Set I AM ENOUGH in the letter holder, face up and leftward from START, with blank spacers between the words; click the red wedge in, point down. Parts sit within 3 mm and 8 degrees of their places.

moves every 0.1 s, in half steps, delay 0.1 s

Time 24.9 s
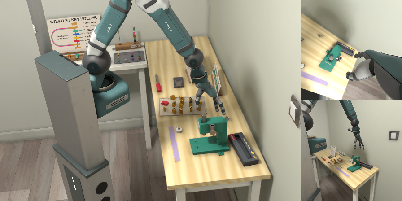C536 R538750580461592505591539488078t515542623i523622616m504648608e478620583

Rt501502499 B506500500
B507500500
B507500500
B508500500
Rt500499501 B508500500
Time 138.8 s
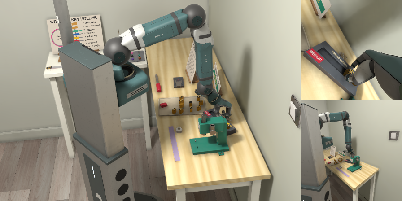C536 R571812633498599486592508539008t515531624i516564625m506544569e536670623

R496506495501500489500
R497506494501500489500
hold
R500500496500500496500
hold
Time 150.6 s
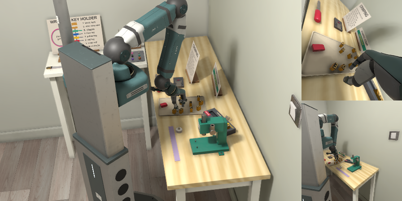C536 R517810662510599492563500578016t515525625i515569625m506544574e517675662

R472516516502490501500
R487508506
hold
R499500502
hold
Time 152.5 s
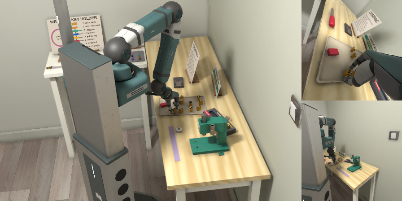C536 R513818667509599494559500581016t515525625i515569625m506544574e515682666

Rt500506500i500495500
Rt500506500i501495500
Rt500502499i500498499
Rt501504499i501496499m500500498
R500498500t500504498m500500497
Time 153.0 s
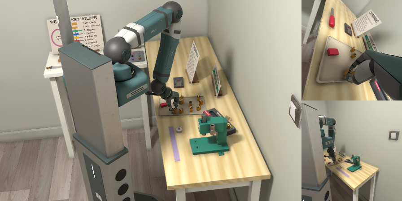C536 R513818667509599494559500581008t515531625i515564625m506544574e515682666

R500486500t500506499i500495499
R500472500i500495499m500500497
R503458499
R506450497499502502500
R525458489499510502500m500500498
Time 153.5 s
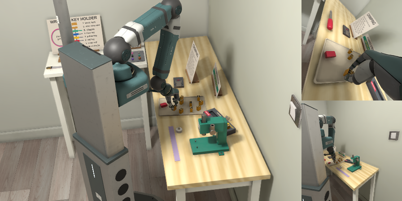C536 R513810667509599493559500581008t515531625i515564626m506544570e514673665

R546474476499518502500
R576488460498526503500
R599494451496532502500
R615498443496534502500
R621498437495534504500
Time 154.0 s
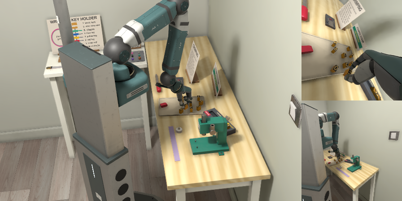C536 R533806657504599490576503565008t515531625i515564626m507544568e524665649

R622500436497532505500
R622498436498530503500
R611498441498526503500
R594500448498520503500
R568506461499514502500
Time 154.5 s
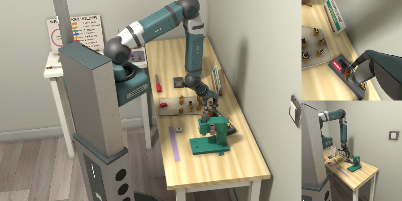C536 R562806643497599488590508544008t515531625i515564626m507544568e532663630

R542512475499508502500
R520516489
R506518494
R499512497
hold
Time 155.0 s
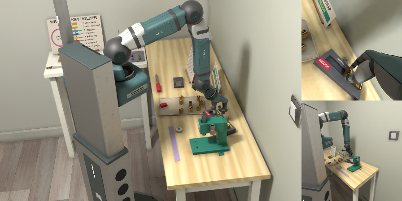C536 R568810639495599488591509540008t515531625i515564626m507544568e534667628

hold
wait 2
R501502498501500498500
R502506497
R502508497501502498500
R503506499
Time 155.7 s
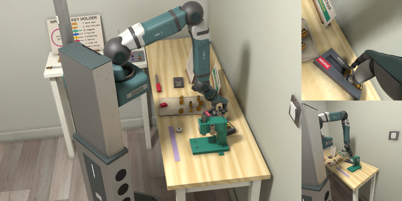C536 R568811639496599488591508540008t515531625i515564626m507544568e535669627

R504504500
R506504501
R503506499500500496500
R497506498501500489500
R496506495502500488500
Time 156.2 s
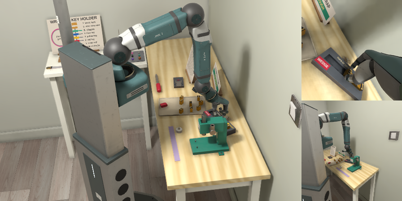C536 R568813639500599489592505540008t515531625i515564626m507544568e535671627

R497504494501500489500
R498502495
R500502496500500496500
hold
hold
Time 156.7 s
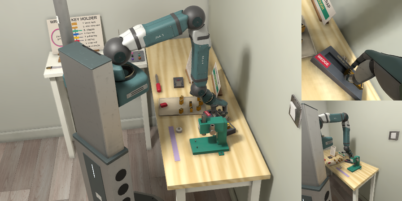C536 R568814637506599490592499540008t515531625i515564626m507544568e536673627

hold
Rt500503499i500497499
Rt500499500i500499500
Rt500498500i500502500
Rt500496500i500504500
Rt500493500i500506500m500500502
Rt500495500i500504500m500499503
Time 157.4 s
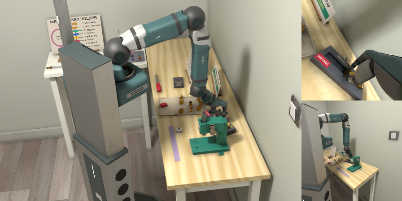C536 R569814637506599490592499540012t515528625i515567626m507544568e536673627

Rt500498500i500501500m500499503
Rm500500503
R500492500
R499480502m500500502
R492474509500498500500i500499500m500500502
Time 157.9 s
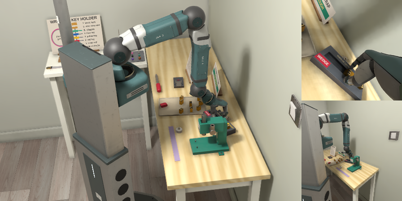C536 R568813637506599490592499540017t515525625i515569626m507543573e536671627

R483476522500494500500
R466484540500486500500
R448492563500480500500
R431500585499474502500
R421500600499468502500
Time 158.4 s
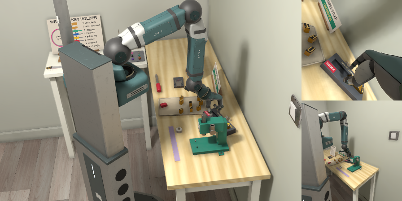C536 R560808648507599490587499550016t515525625i515568626m507543574e531667637

R414500607500464500500
R411500608500464500500
R411500608500464500500
R410500610500464500500
R416506604499466502500
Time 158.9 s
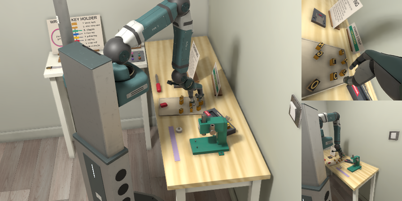C536 R538808674510599492567500575016t515525625i515568626m507543574e518667659

R425516591499470502500
R442522570500476500500
R459524548502484501500
R477518528502492501500
R489510512
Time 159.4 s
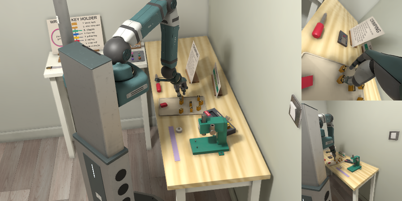C536 R524813693511599494549500587016t515525625i515568626m507543574e508672670

hold
hold
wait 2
R502506508
R504512514500498500500
R502516513
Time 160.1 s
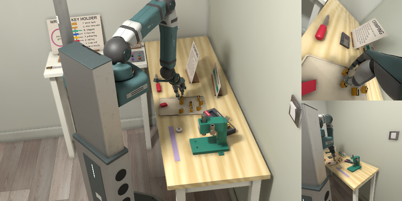C536 R523814695511599494548500588016t515525625i515568626m507543574e507674671

R503514506
R502512501
R503510499
R503506499
hold
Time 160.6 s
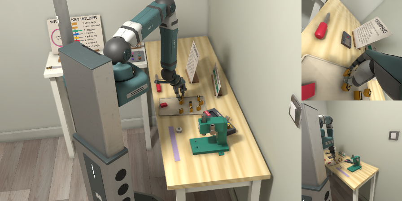C536 R524817696511599494548500588016t515525625i515568626m507543574e508676672

hold
hold
Rt500507500i500494500
hold
Rt500507499i500494499
Rt500504499i500496499
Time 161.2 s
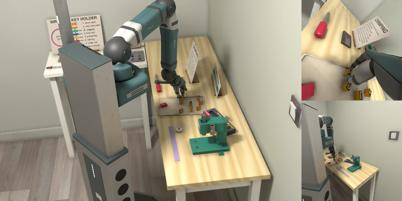C536 R524818696511599494548500588008t515530625i515564626m507543574e508676672

Rt501505498i501495498m500500499
Ri501495499m500500497
R500492500
R500480500t500505499m500500497
R501466498m500500497
R501456498
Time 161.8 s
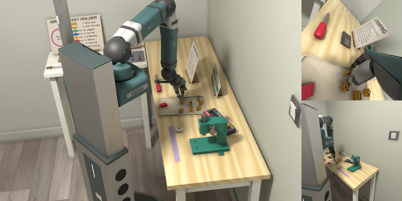C536 R524814696511599494548500588008t515531624i516563626m507543570e507673671

R508454491500502500500
R518464476499508502500
R536478456499516502500
R553490436498522503500
R568496417498530503500
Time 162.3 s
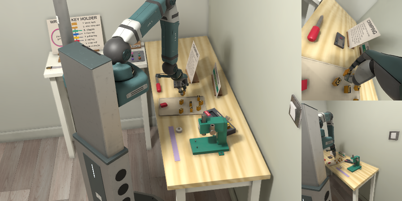C536 R529806689510599493555501584008t515531624i516563626m507543569e511665664

R577500405497534505500
R582500399497536505500
R584500396497536505500
R585498394498536503500
R583498393498536503500
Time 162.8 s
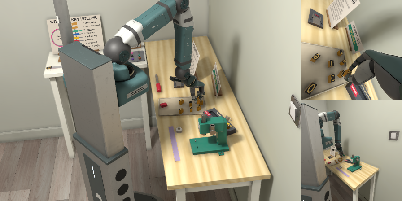C536 R549806665502599489578506563008t515531624i516563626m507543569e525664645

R577500401500532504500
R566500416500528504500
R551504435498520503500
R532508456499512502500
R518514476500506500500
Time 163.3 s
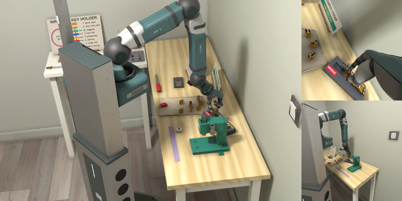C536 R565807644495599489590509542008t515531624i516563626m507543569e532664630

R509518489
R503516495
hold
R500502500500500500500
hold
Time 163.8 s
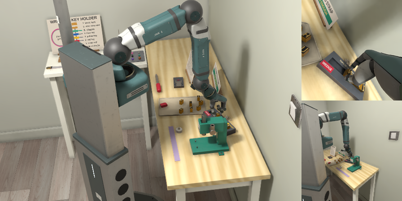C536 R566810642495599489591509540008t515531624i516563626m507543569e534667630

hold
hold
R500502500501502498500
R501504498
R502506497501502498500
R504506500
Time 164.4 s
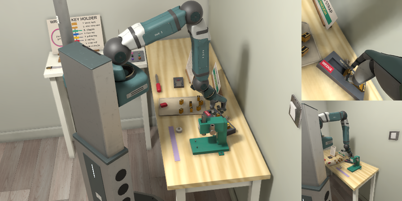C536 R567811642496599490592508539008t515531624i516563626m507543569e534668629

R506506501
R505504503
R501504498501500494500
R498504496503500490500
R496506495501500489500
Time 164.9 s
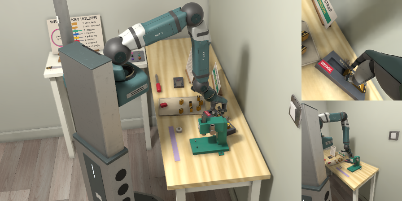C536 R567812642499600491592504539008t515530624i516563626m507543569e535671629

R496506495501500489500
R497504494
R500500496500500496500
R499500497
hold
